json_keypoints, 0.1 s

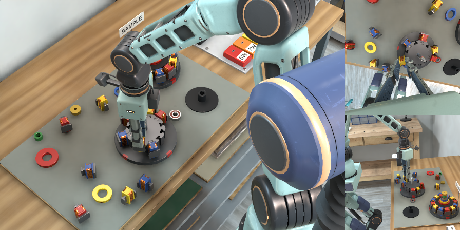R 429 -25 110, 1 -2 -100, 50 -87 2, 19. Base. Camera -115 505 1106, 41 -49 -77, -77 -64 0
{"arm": {"points": [427.2, -23.3, 229.7, 418.9, -8.4, 109.3, 438.5, -42.2, 110.2]}, "base": [0.0, 0.0, 0.000]}

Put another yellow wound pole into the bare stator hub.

{"arm": {"points": [427.4, -23.4, 223.8, 423.7, -16.5, 103.6, 433.9, -34.1, 104.0]}, "base": [0.0, -0.1, 0.000]}
